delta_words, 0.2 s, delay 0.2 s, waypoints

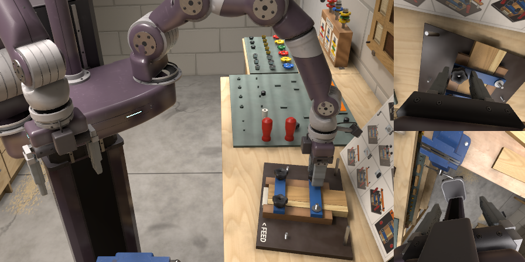R -257 468 591, 0 100 0, -84 0 -55, 94. L 287 701 851, -1 100 1, -7 1 -100, 49. Base. Camera 1630, -2 54 84, 100 4 0

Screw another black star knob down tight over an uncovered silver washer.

R right 0 tipaway 0 L up 1 away 1 ccw 8 B501500500
